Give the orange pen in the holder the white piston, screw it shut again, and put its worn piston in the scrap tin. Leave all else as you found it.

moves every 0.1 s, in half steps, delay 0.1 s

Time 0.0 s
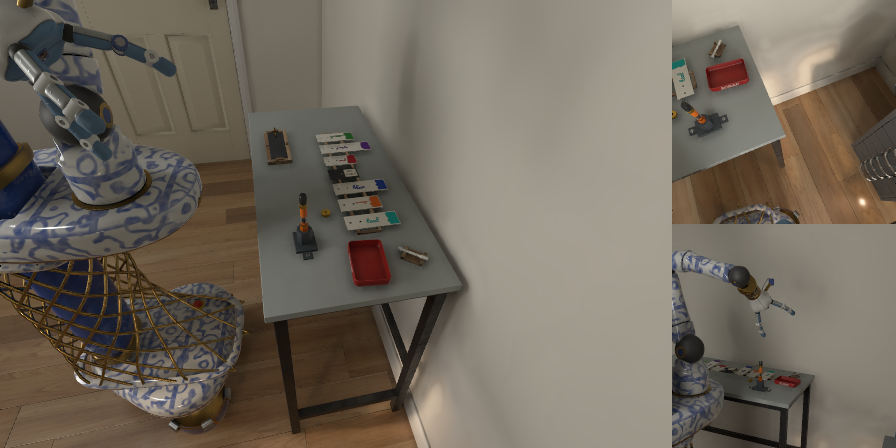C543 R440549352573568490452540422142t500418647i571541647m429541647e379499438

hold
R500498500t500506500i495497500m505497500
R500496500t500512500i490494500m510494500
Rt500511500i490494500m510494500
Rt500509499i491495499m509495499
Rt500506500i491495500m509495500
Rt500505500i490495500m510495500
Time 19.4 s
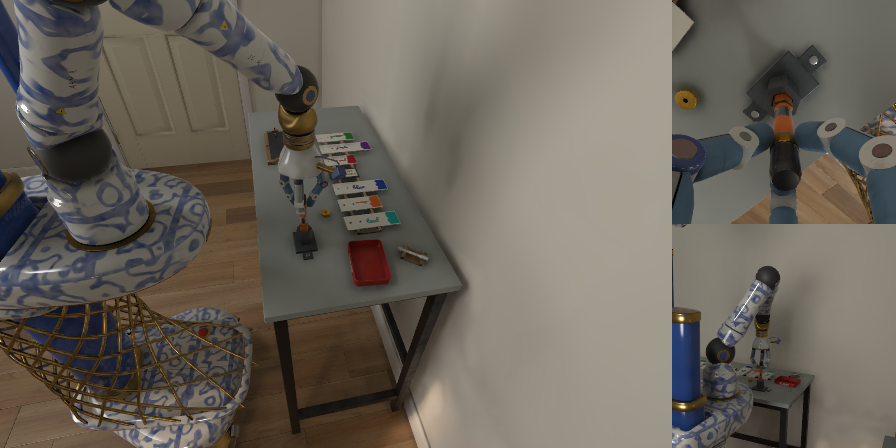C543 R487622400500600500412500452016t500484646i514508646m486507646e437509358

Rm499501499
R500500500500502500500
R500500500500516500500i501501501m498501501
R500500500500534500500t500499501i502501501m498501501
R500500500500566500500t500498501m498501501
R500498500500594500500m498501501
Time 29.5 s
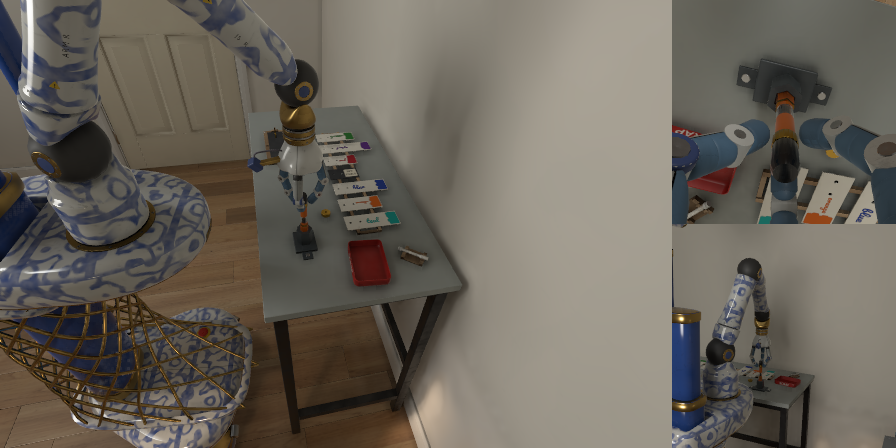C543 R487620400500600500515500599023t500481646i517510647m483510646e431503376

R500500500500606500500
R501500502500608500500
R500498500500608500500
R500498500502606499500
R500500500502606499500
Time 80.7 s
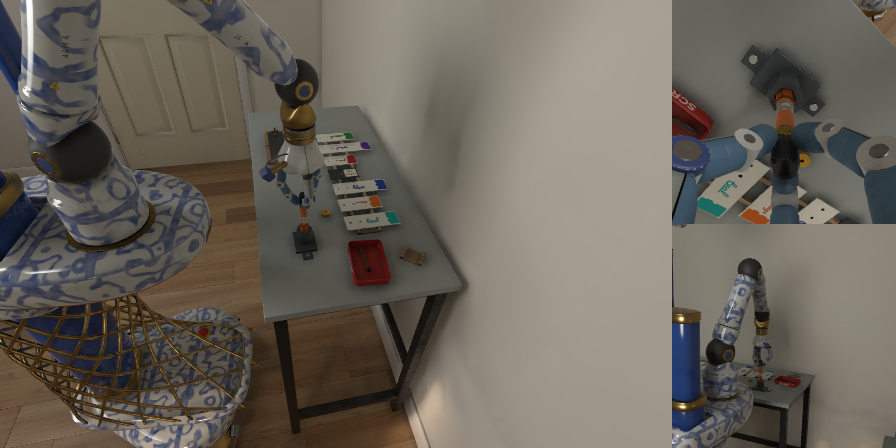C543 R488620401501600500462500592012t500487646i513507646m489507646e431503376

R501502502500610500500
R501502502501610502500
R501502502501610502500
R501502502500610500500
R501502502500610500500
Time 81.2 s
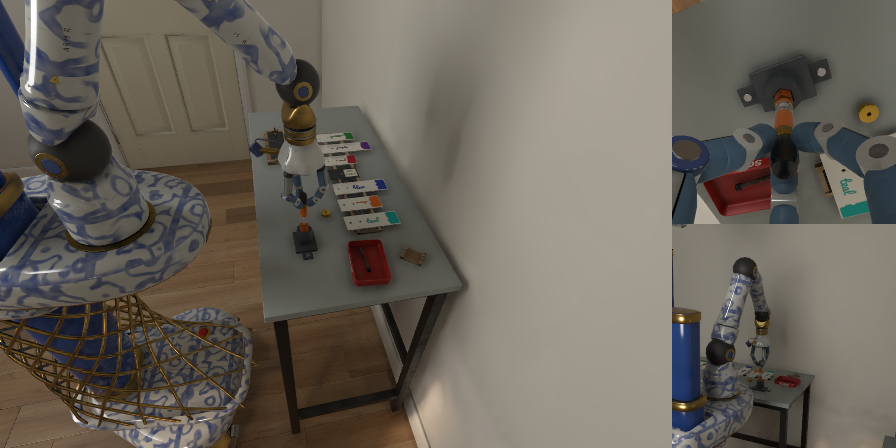C543 R488620400500600500568500573012t500486646i513507646m489507646e430502382

R501502502500610500500
R501502502500610500500
R501502502502610499500
R501502502502612499500
R501502502501610502500
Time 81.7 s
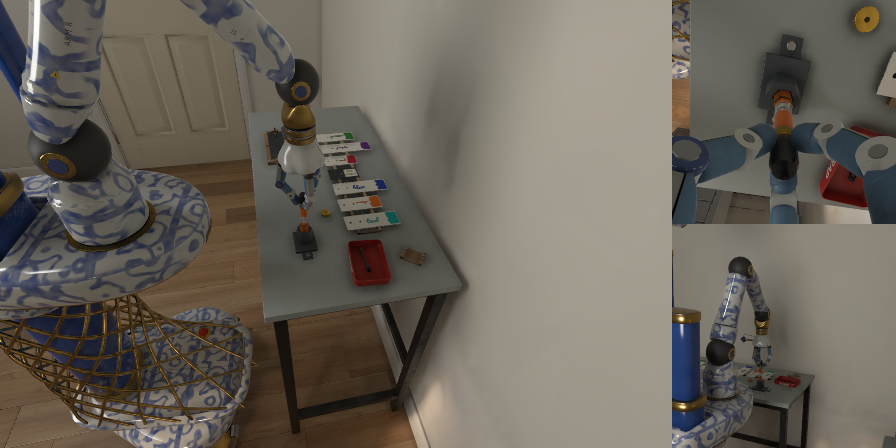C543 R488620400500600500600500490011t500486646i512507646m488507646e429502386

R501502502501610502500
R501502502500610500500
R501502502500610500500
R501502502500610500500
R501502502500610500500
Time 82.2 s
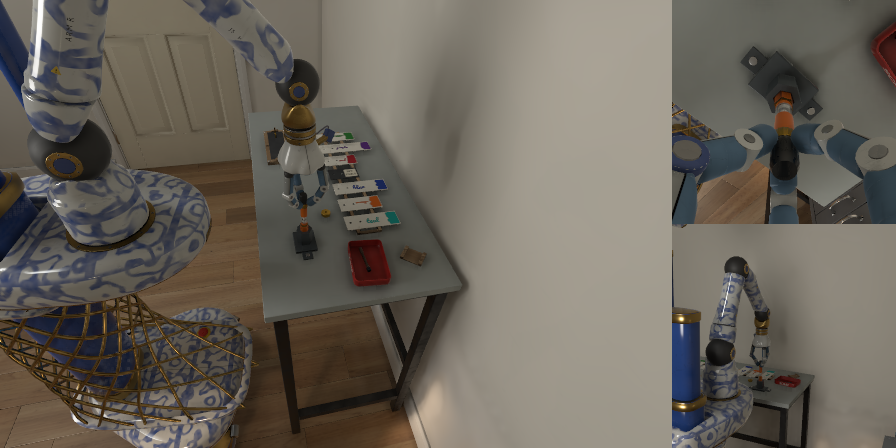C543 R488620401500600500533500406012t500487646i512507646m488507646e428502391

R501502502500610500500t500507497m509493495
R501502502500610500500
R501502502502610499500
R501502502502610499500
R500502500501610502500
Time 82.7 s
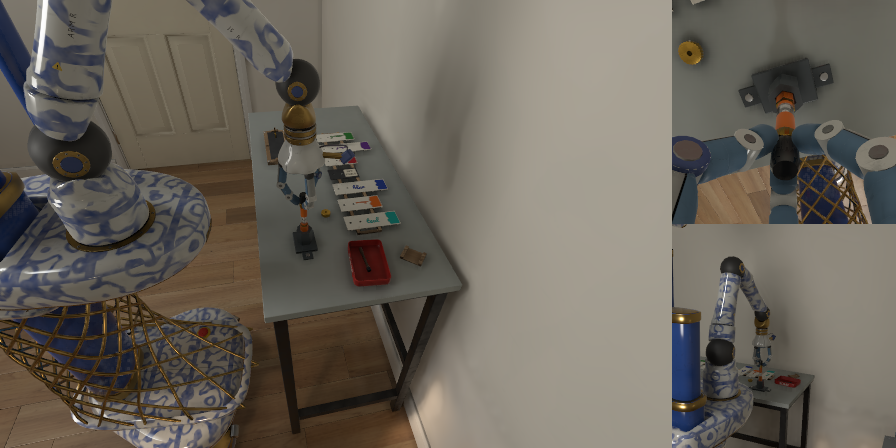C543 R488620401500600500436500423012t500487646i512508646m488507646e427502395

R498502501501604502500t500505497i493496496m507495496
R500502503500566500500t500502499i498499499m502498499
R501502502500524500500t500499500i500501500m499500500e501504517
Rt500499500i500501500m498501500
R500502500500500500500t500498500i501501500m498501500
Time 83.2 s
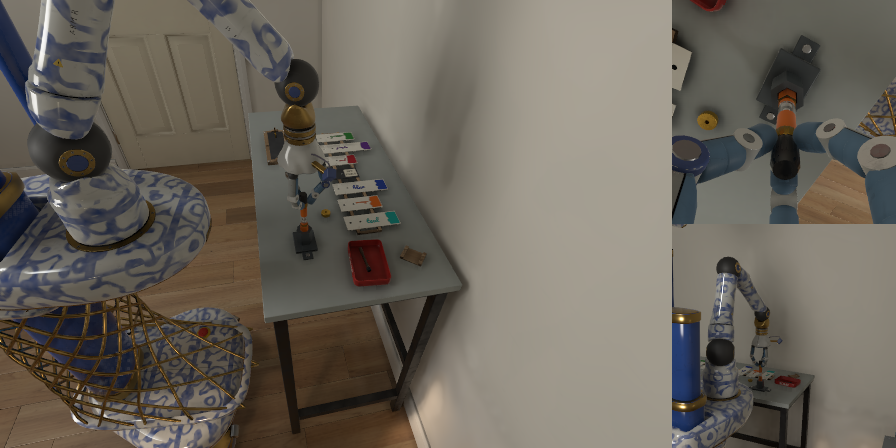C543 R488620401500600500401500484014t500486646i513508646m487507647e427503400

Rt500497500i501501500m498501500
Rt500497500i502501500m497501500
R500500500498498501500m498501500
R497498500498484501500m498501500
R496496498500464500500t500499500
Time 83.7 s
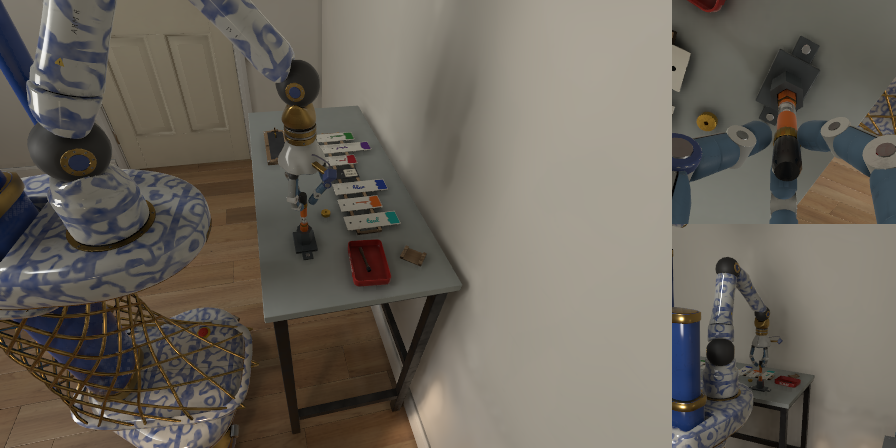C543 R488620401500600500401500483020t500482646i516510646m484509646e427503401

R496496498500434500500t500498500i501500500
R499498498500408500500
R500500500499396498500t500499501
R499500498499392498500
R499500498500392500500
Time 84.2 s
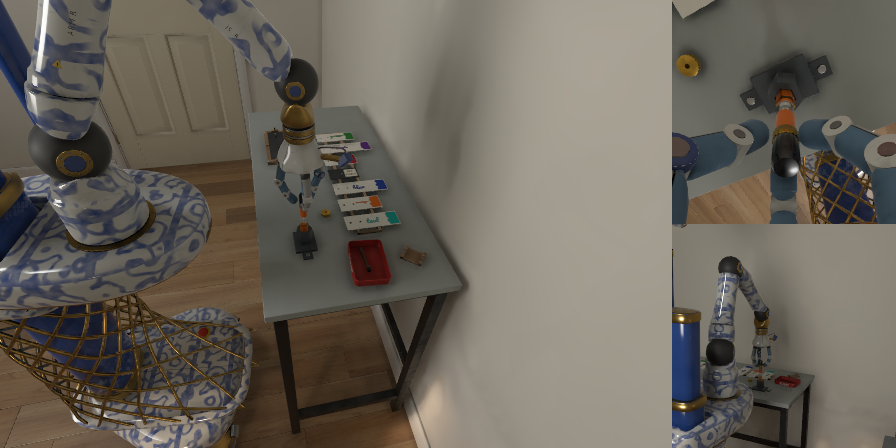C543 R487620400500600500440500420023t500480646i517510646m483510647e427502397

R500500500500392500500
R500498500500392500500
R499498498500392500500
R502500499500392500500
R500500500500392500500
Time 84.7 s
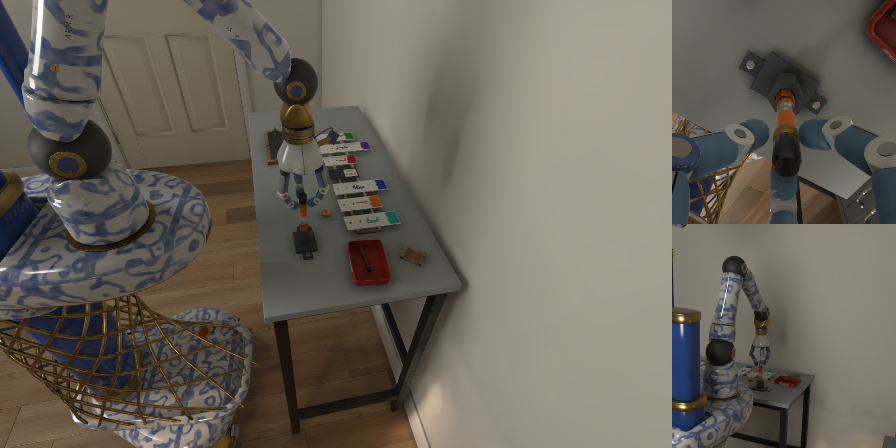C543 R487620400500600500536500407023t500480647i517510646m483510647e427502392

R500500500500392500500
R500500500500392500500
R500500500500392500500
R500500500500392500500
R499498498499392498500
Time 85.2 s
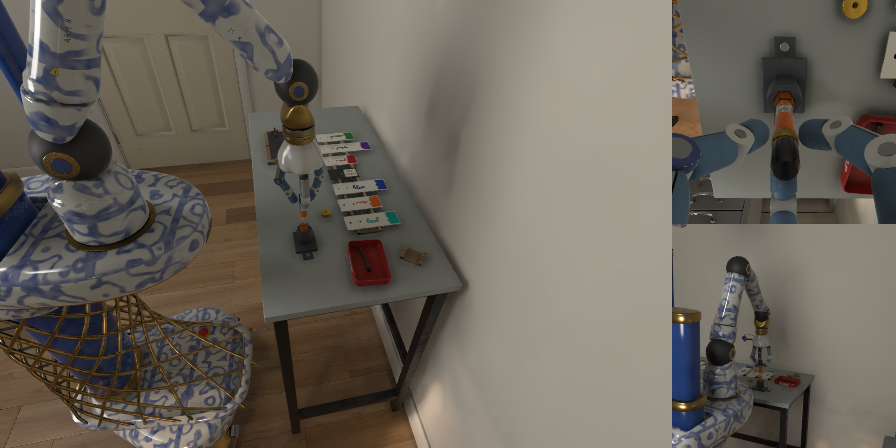C543 R487620401500600500598500481023t500480647i517510646m483510647e428502388

R500500500499392498500
R500500500498392501500
R502500499498392501500
R500500500500392500500
R500500500500392500500
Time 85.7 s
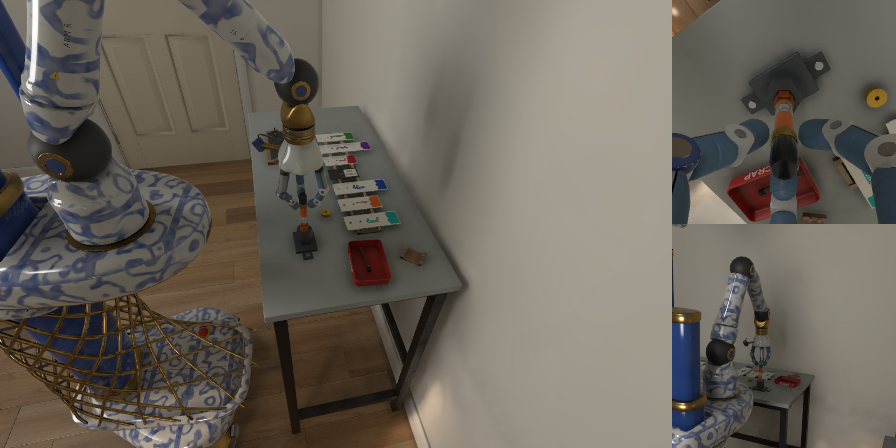C543 R487620400500600500568500573023t500480647i517510646m483510647e429502384

R500500500500392500500
R500500500500392500500
R499500498500392500500
R499500498499394498500
R500500500499392498500
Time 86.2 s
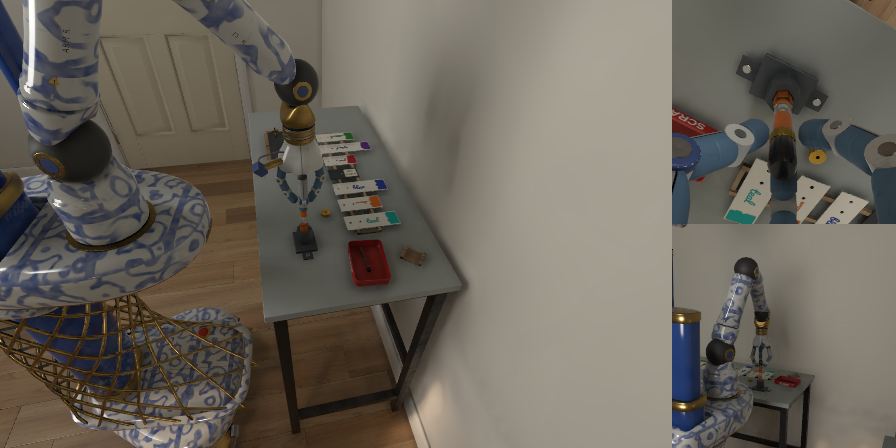C543 R487620400500600500474500597023t500480647i517510646m483510647e430502379

R500500500498392501500
R500500500498392501500
R500500500500392500500
R500500500500392500500
R499500498500392500500
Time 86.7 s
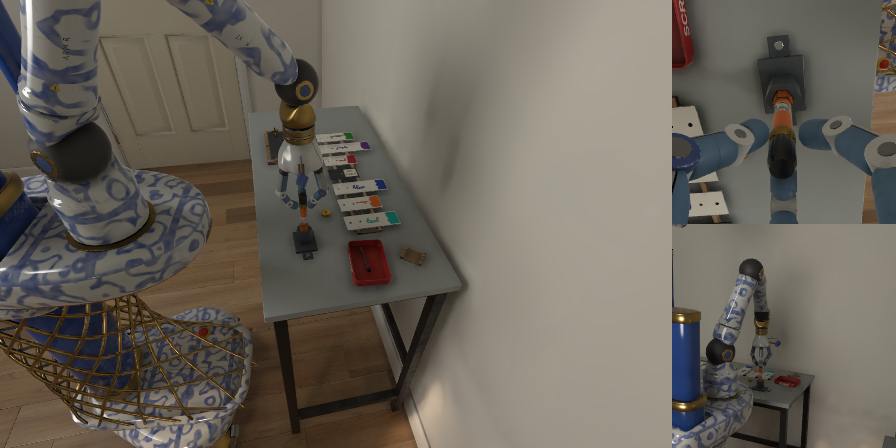C543 R487620401500600500408500539023t500480647i517510646m483510647e432503374

R499500498500392500500e507510464
R499500498500400500500t500503500i498499500m502499500e514518446
R502500499500436500500t500506500i496498500m504498500e514516453
R502498499500476500500m504498500
R500500500500496500500t500504500i496498500m504498500
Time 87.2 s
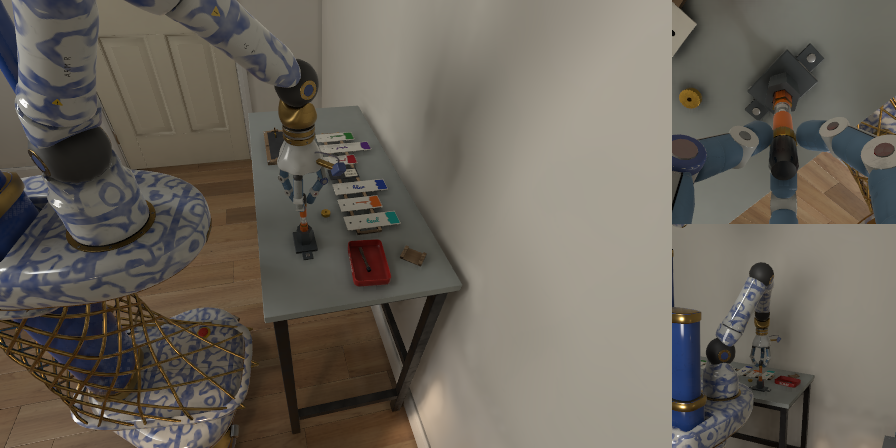C543 R487620400500600500411500454019t500483647i515509646m484509647e434506364

R498500501t500503498i497498498m503498498
Rt500506497i493496496m507496496
Rt500509495i490494494m511494493
R500500500500508500500t500508496m510494494e503504490
R500500500500546500500m510495495e502504493
R500498500500588500500
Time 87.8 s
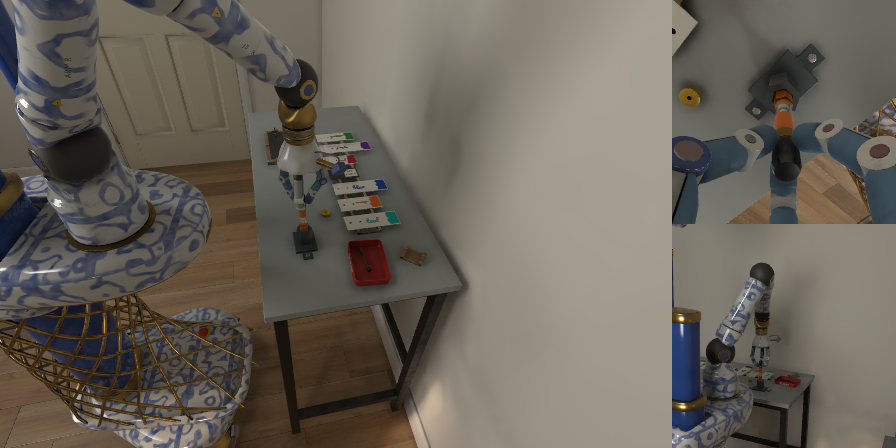C543 R487620401500600500411500454012t500487646i513507646m487507646e435507363

R500498500500606500500i490496495
R500500500500610500500m508493495
R500500500502610499500
R500498500500610500500
R500498500500610500500
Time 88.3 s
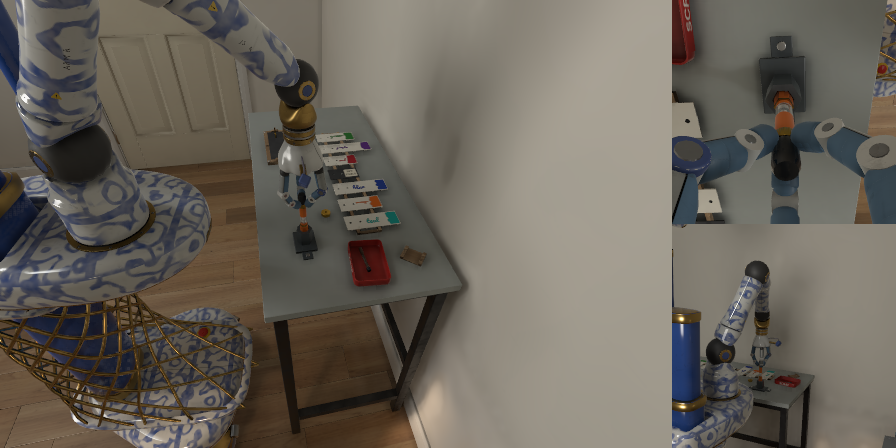C543 R487620400500600500410500543012t500487646i513506646m488508646e433505369

R500500500500610500500
R498500501500610500500
R498498501500610500500
R500498500500610500500
R500500500500610500500i489497495
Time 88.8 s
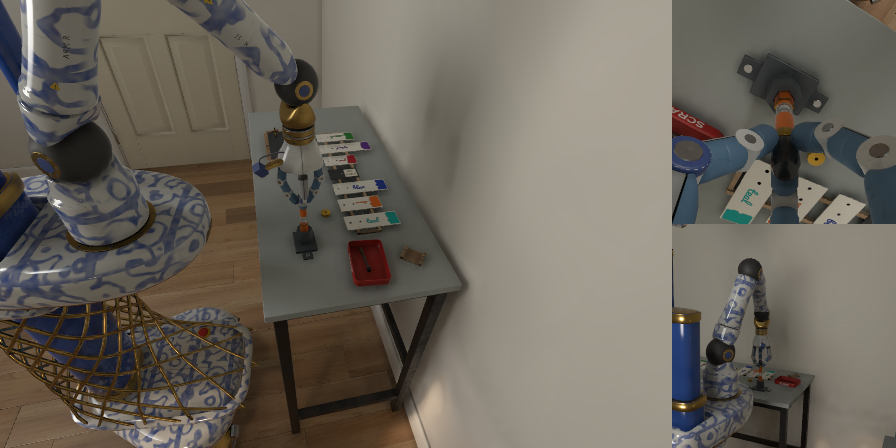C543 R487620400500600500491500600012t500487646i513506645m488508646e431503376

R500500500502612499500
R500498500502612499500
R500498500500610500500
R500500500501610502500
R500500500500610500500
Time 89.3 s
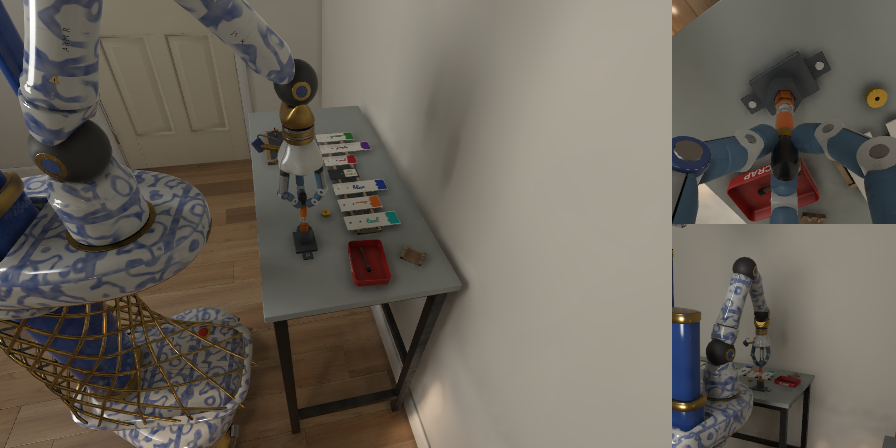C543 R487620400500600500581500559012t500487646i512507645m487508646e430502381

R500498500500610500500
R500498500502610499500
R500500500502610499500
R500500500500610500500
R500500500500610500500
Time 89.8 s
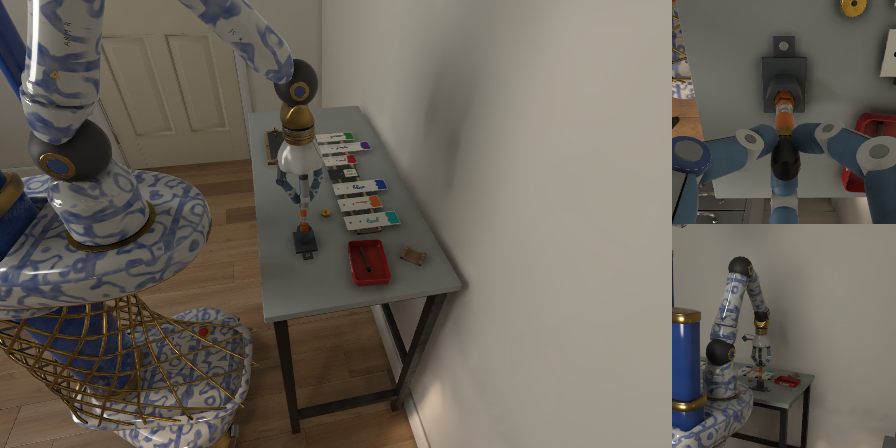C543 R487620400500600500592500461012t500487646i512507645m488507646e429502386

R499498498500610500500
R499498498500612500500
R499500498500612500500
R499500498502610499500
R499500498502610499500
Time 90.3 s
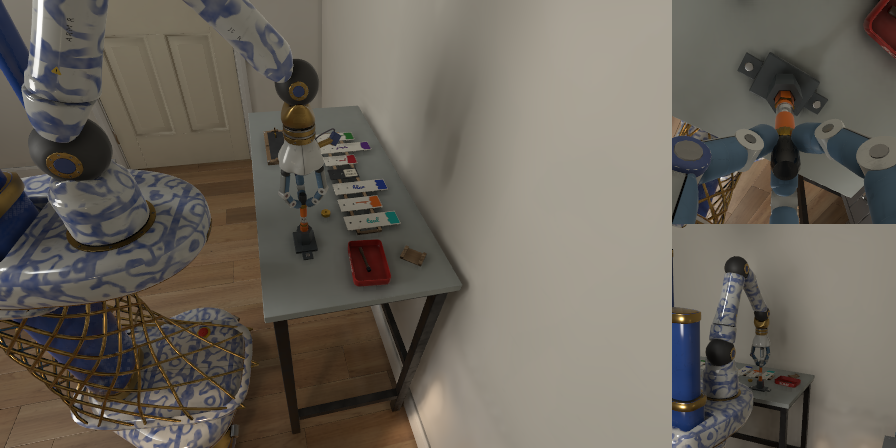C543 R487620400500600500513500401012t500487646i513507646m488507645e428502390

R497500500501610502500
R498500501501610502500
R498500501500610500500
R497500500500610500500
R497500500501604502500t500505498i492498497m506495497
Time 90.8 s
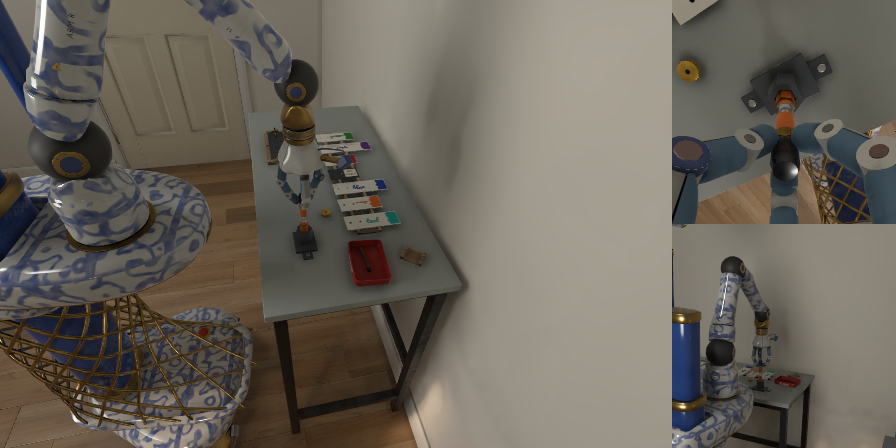C543 R487620400500600500422500438012t500487646i512507646m488507645e427502395

R500500500501566502500t500502499i497499499m502498499e498502520
R500500500498526501500t500499500i501500500m499500500
Rt500499500i501501500m499501500
Rt500498500i501501500m499501500
Rt500498500i502502500m498501500
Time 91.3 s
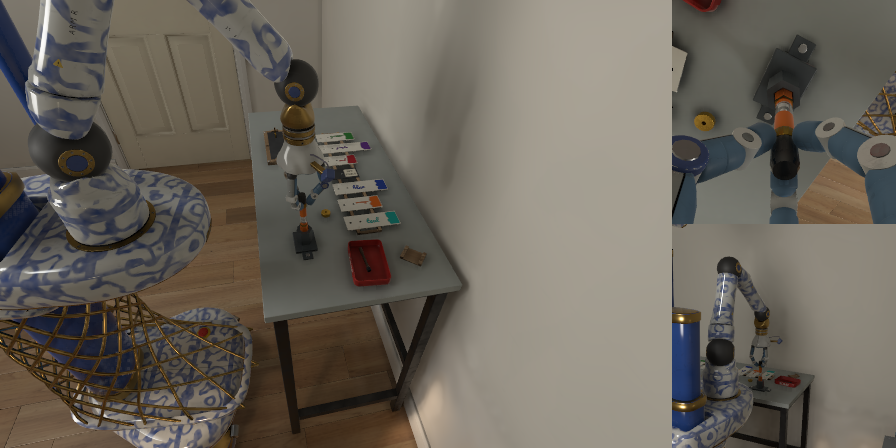C543 R487620400500600500401500484015t500485646i514507646m486508646e427503399

Rt500498500
R500498500500496500500t500497500
R500498500500484500500t500497500i501501500m499501500
R500500500500466500500i501501500m499501500
R500500500500434500500m499501500
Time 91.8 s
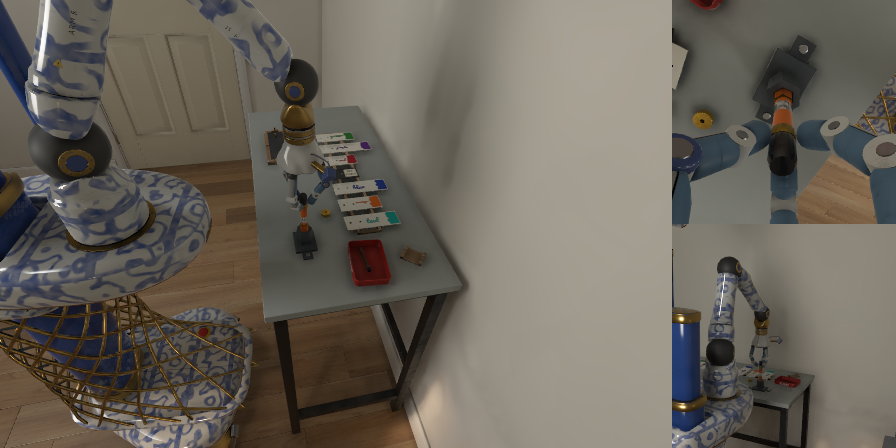C543 R487620400500600500402500479021t500481646i516509646m484509646e427503398

R500500500500408500500
R500500500502396499500
R500500500502392499500
R499498498499392498500
R500498500499392498500
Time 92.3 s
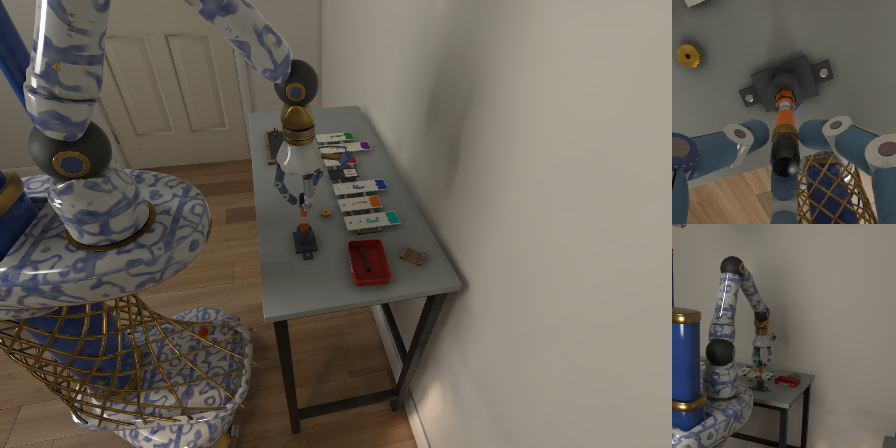C543 R487620400500600500440500420023t500481646i517510646m483510646e427502394

R500500500500392500500
R502500499498392501500
R500500500500392500500
R500500500500392500500
R499500498500392500500
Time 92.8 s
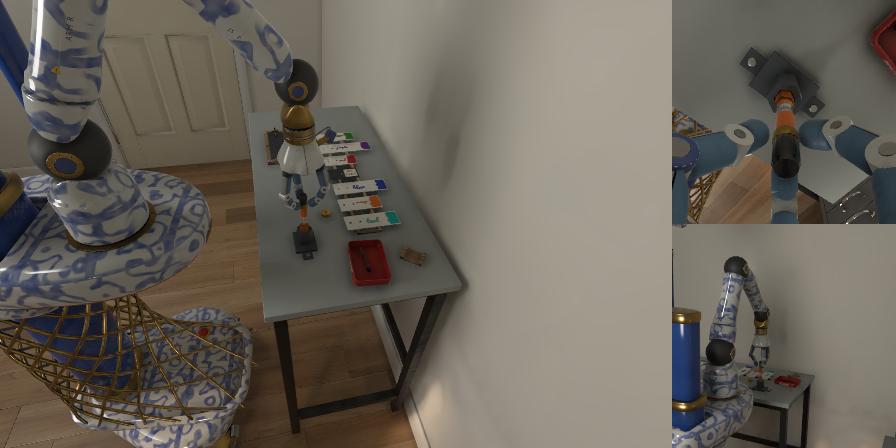C543 R487620401500600500546500411023t500481646i517510646m483510646e428502390

R500500500500392500500
R500498500500392500500
R500498500500392500500
R499500498499392498500
R499500498497392500500
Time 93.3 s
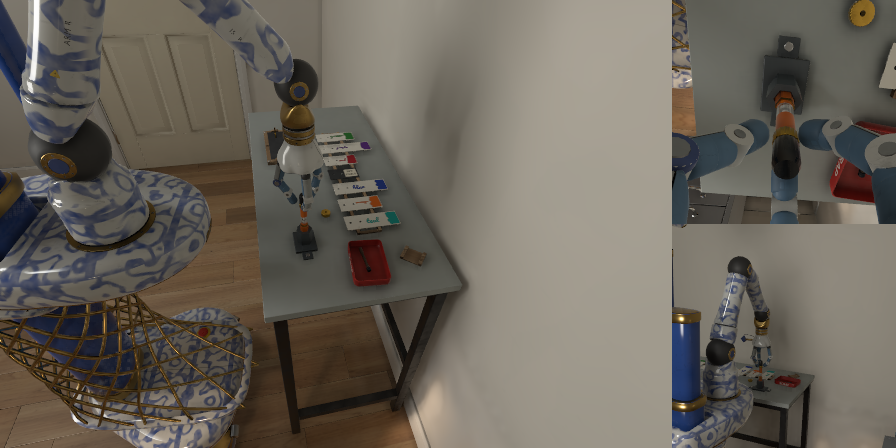C543 R487620401500600500600500492023t500481646i517510646m483510646e429502386

R502500499498392501500
R502500499500392500500
R500500500500394500500
R498500501498392501500
R500500500498392501500
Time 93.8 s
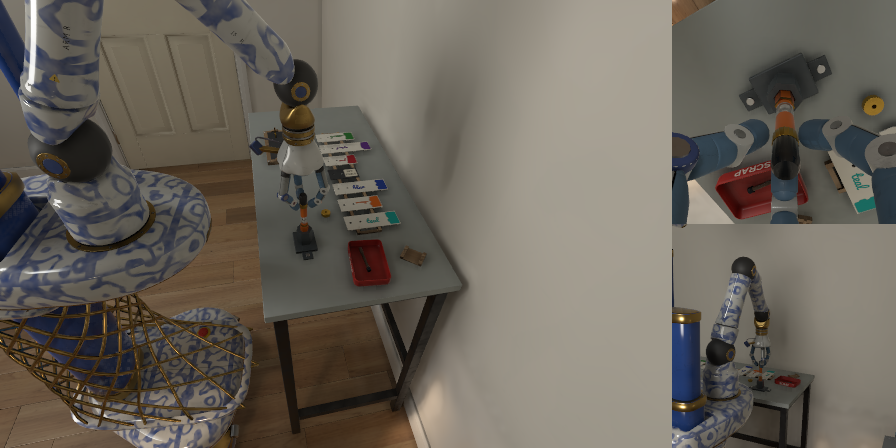C543 R487620400500600500560500580023t500481646i517510646m483510646e430502382

R500500500500392500500
R500500500500392500500
R500500500500392500500
R500500500500392500500
R499500498500392500500
